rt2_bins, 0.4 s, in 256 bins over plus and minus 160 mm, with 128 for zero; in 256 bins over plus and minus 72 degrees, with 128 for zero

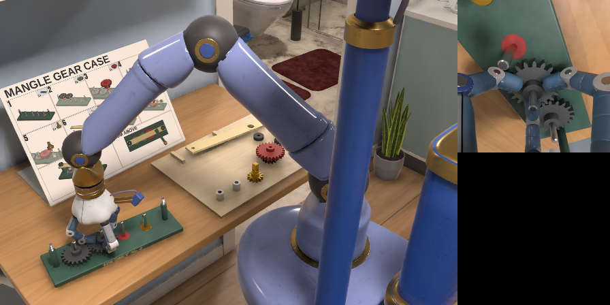R 420 328 22, 1 -1 -100, -45 89 -2, 26, tips 0 -23 131, 19 9 130, -18 9 130. Base. Camera -393 658 843, 62 -53 -58, -66 -75 -1

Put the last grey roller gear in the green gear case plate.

0 128 128 135 128 128 128 200 128 128 128 128 129 129 127 129 128 128 128 128
